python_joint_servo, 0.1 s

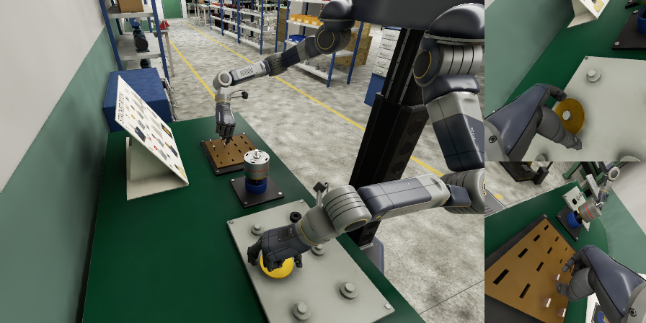R joints 64 62 -89 77 99 -67 -91, 500 -257 46, 24 1 -97, -1 100 0, 13, tips 15 27 125, 15 67 125, 6 43 74, -10 40 66, -21 39 60. L joints 65 48 -75 76 62 -58 -28, 548 309 22, -1 0 -100, -88 48 1, 92, tips 15 6 125, 24 -100 126, 6 -100 125, -10 -40 66, -21 -39 60. Torso joints 604. Base. Camera 745 612 564, -28 -77 -58, -94 35 -1
right.servo_j([1.124, 1.081, -1.553, 1.336, 1.726, -1.168, -1.593])
right.gripper.move(0.013)
right.move_thumb(0.015, 0.027, 0.125)
right.move_index(0.015, 0.067, 0.125)
right.move_middle(0.006, 0.043, 0.074)
right.move_ring(-0.010, 0.040, 0.066)
right.move_little(-0.021, 0.039, 0.060)
left.servo_j([1.128, 0.840, -1.305, 1.329, 1.086, -1.019, -0.486])
left.gripper.move(0.092)
left.move_thumb(0.015, 0.006, 0.125)
left.move_index(0.024, -0.100, 0.126)
left.move_middle(0.006, -0.100, 0.125)
left.move_ring(-0.010, -0.040, 0.066)
left.move_little(-0.021, -0.039, 0.060)
torso.move(0.604)
base.move(0.000, 0.000, 0.000)

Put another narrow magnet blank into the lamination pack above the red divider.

right.servo_j([1.122, 1.078, -1.555, 1.334, 1.720, -1.163, -1.593])
right.gripper.move(0.014)
left.move_index(0.024, -0.099, 0.126)
left.move_middle(0.006, -0.101, 0.125)
left.move_little(-0.022, -0.039, 0.059)
